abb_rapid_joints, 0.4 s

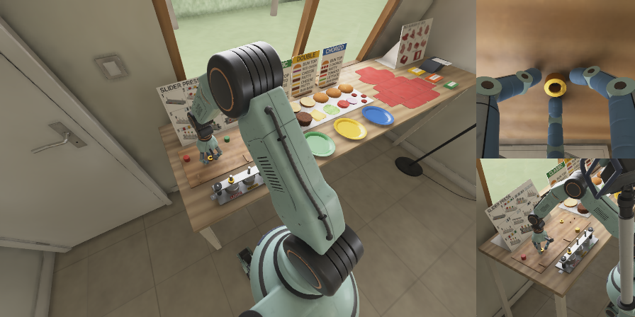R joints -7 36 98 -2 39 -50, 505 62 25, 0 0 -100, 53 85 0, 37, tips 0 -27 146, 23 13 147, -23 13 147. Torso joints 289. Base. Head -30 55. Camera 34 174 670, 50 -29 -82, -50 -87 0
MoveAbsJ [-6.9,36.4,97.9,-1.5,38.9,-50.0], vmax, fine, tool0;
g_MoveTo 37.5;
Set_thumb [0.0,-26.7,146.4];
Set_index [23.1,13.4,146.7];
Set_middle [-23.4,13.1,146.9];
Set_torso [288.8];
Set_base [0.0,0.0,0.0];
Set_head [-30.0,54.7];

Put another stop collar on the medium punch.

MoveAbsJ [-6.9,36.4,98.0,-1.6,38.9,-49.9], vmax, fine, tool0;
g_MoveTo 30.9;
Set_thumb [0.0,-22.7,146.4];
Set_index [19.1,10.4,146.7];
Set_middle [-18.4,10.2,146.9];
Set_base [0.0,0.1,0.0];
